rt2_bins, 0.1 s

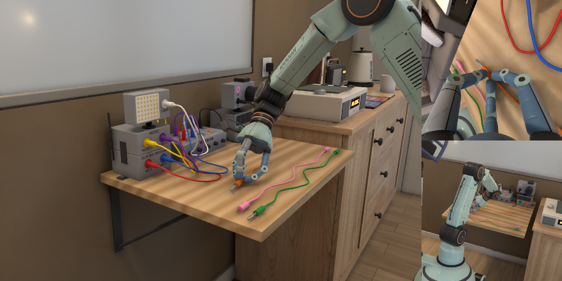R 441 81 19, -8 69 -72, 7 -71 -70, 8, tips 0 -18 147, 9 2 143, -9 2 143. Base. Camera 17 776 348, 58 -77 -28, -80 -60 0

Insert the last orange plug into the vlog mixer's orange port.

0 128 127 135 128 128 128 255 128 128 128 126 127 126 129 127 127 128 128 128
